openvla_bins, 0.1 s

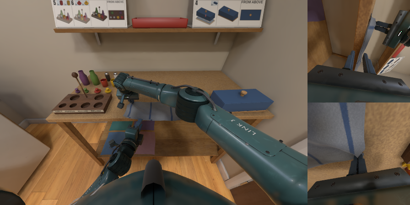R -135 -7 635, 0 40 92, -100 -1 1, 2. L -71 108 533, 22 -50 84, 5 -85 -52, 25. Base. Head 0 41. Camera 471, 0 -75 -66

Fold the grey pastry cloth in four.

128 128 128 128 128 128 0 130 127 129 128 128 128 57 128 128 128 128 128
